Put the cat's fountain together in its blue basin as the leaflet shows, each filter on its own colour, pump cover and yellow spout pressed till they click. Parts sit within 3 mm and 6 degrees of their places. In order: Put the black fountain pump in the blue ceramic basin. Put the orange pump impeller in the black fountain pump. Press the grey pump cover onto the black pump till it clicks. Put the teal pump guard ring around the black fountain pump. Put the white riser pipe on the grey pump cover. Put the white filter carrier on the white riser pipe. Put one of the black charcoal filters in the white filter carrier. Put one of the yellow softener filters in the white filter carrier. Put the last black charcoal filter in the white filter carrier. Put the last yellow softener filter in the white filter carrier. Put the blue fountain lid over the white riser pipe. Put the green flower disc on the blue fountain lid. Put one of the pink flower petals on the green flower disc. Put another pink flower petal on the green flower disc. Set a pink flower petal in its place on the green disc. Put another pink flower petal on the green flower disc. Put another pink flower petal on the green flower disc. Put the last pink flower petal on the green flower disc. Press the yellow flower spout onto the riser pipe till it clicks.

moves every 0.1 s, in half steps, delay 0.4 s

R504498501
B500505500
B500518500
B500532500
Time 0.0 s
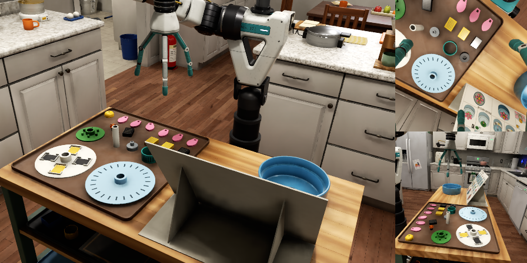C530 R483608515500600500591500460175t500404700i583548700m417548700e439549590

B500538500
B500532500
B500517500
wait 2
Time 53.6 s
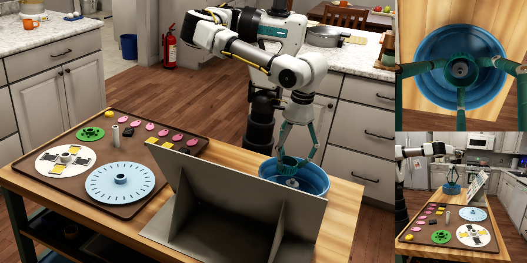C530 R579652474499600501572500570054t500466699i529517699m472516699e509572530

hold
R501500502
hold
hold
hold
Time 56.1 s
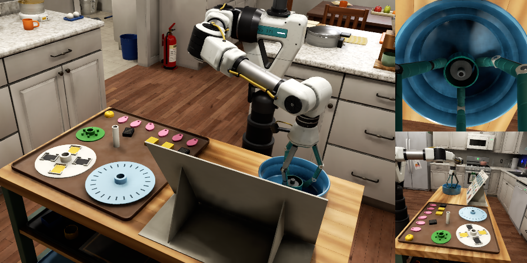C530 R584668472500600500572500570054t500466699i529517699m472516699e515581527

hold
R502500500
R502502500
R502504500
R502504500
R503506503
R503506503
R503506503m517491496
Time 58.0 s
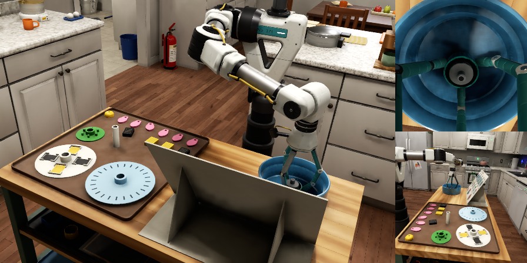C530 R584672472500600500572500570054t500466699i529517699m472517699e515583527

Rt500499501i501501500m499501500
Rt500498500i502501499m499501499
Rt500498500i502501500m498501500
Rt500496500i503502500m496502500
Rm496502500
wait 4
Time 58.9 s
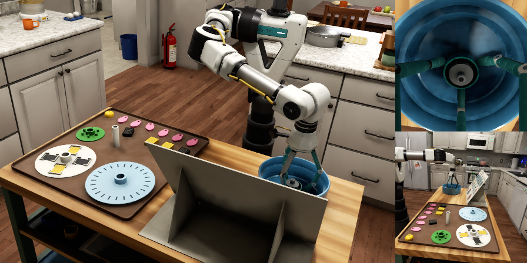C530 R584672472500600500572500570063t500462699i533519699m468519699e515583527

R502486500
R501472502
R500446502
R492424506
R468414515
R436420528
R399436541e396450538
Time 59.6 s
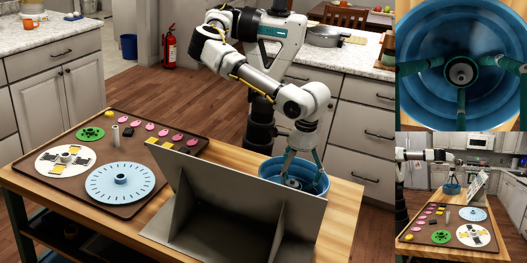C530 R584671472500600500572500570067t500460699i534520699m465520699e515583527

R372456553e375462550
R353470561
R349478564
R346482565
R346482565
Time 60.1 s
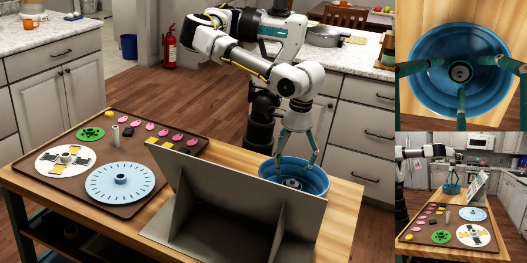C530 R576657475500600500572500570067t500460699i534520699m465520699e506574530

R346482565
R347482563
R347484563
R347484563
R347486563e410498618
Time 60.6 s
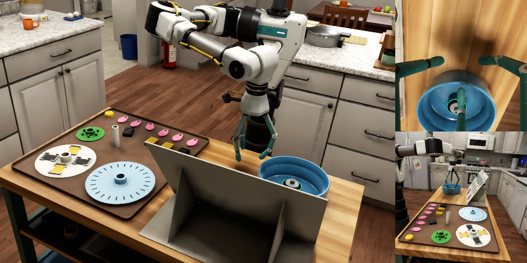C530 R546652487500600499572500570067t500460699i534520699m465520699e478569544

R346488565
R346490565
R346490565
R346492565
R347492563
